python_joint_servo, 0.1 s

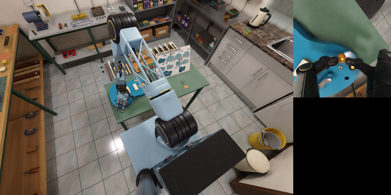R joints 0 64 10 114 -64 8 -58, 575 99 72, -2 3 -100, -60 80 4, 18, tips 0 -22 158, 30 114 166, 0 19 160, -30 113 166. Torso joints 817. Camera -2 172 1111, 43 -23 -87, -48 -88 0
arm.servo_j([-0.007, 1.111, 0.180, 1.996, -1.115, 0.140, -1.015])
arm.gripper.move(0.018)
arm.move_thumb(0.000, -0.022, 0.158)
arm.move_index(0.030, 0.114, 0.166)
arm.move_middle(0.000, 0.019, 0.160)
arm.move_ring(-0.030, 0.113, 0.166)
torso.move(0.817)

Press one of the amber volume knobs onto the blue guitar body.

arm.servo_j([-0.013, 1.115, 0.174, 1.994, -1.116, 0.134, -1.012])
arm.gripper.move(0.014)
arm.move_thumb(0.000, -0.021, 0.157)
arm.move_index(0.030, 0.118, 0.162)
arm.move_middle(0.000, 0.017, 0.159)
